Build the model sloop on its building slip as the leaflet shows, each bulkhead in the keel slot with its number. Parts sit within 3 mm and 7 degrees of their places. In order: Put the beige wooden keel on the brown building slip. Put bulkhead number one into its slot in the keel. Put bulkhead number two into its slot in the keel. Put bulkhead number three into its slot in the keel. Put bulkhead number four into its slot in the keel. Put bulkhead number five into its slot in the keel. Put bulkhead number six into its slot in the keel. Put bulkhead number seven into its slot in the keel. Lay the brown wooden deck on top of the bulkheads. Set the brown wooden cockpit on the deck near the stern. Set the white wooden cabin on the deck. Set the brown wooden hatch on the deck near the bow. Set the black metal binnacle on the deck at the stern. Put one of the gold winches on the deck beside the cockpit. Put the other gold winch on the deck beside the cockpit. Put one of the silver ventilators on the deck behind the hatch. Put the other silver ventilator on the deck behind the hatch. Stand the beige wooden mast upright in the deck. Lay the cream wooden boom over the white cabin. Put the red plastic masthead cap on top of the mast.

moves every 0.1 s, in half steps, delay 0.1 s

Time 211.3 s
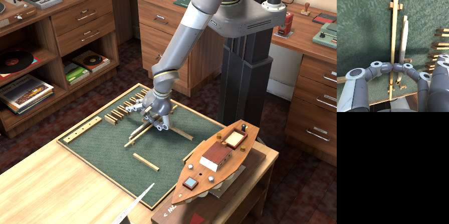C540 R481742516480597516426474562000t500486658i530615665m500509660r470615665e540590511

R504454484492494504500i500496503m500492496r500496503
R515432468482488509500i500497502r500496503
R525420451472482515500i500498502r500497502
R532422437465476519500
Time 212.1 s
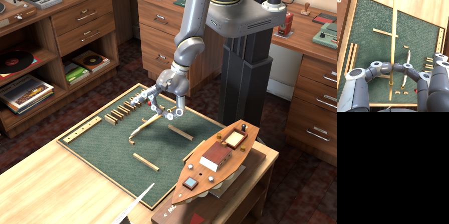C540 R492711491462587467415481549000t500486658i530606671m500509660r470607671e531557536

R541432407454472513500i500495503r500497502
R541436405454472509500i500495502r500499501e477488521
R539438409454472507500e478500511
R537438409452472505500i500497501r500501499e474508503
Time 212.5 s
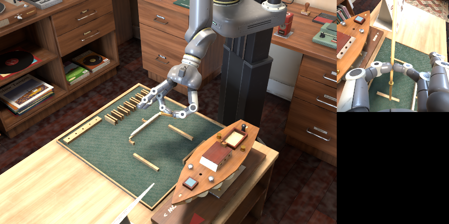C540 R502695470466566434407487535000t500486658i530600674m500509660r470606672e525555541

R537440407452472503500i500495502r500502498
R537442405452470503500r500501499
R537444403450470501500r500497502
R537448403450472497500r500495503e461548471
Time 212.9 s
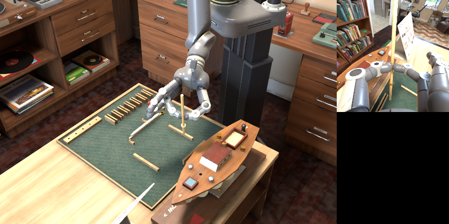C540 R511680449481537409402493518000t500486658i530595676m500509660r470606671e517560539

R539454399452472495500
R539464399454472495500r500499500
R528492419462478495500r500499500
R516520446472484495500r500498501
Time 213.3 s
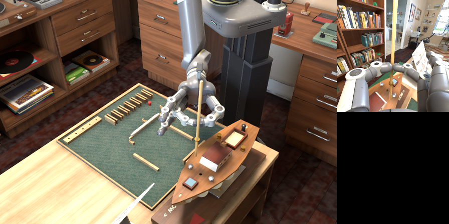C540 R519671429500507400400499500000t500486658i530595676m500509660r470601674e509575531

R507526472r500496502
R500522490496496498500
hold
R494510500
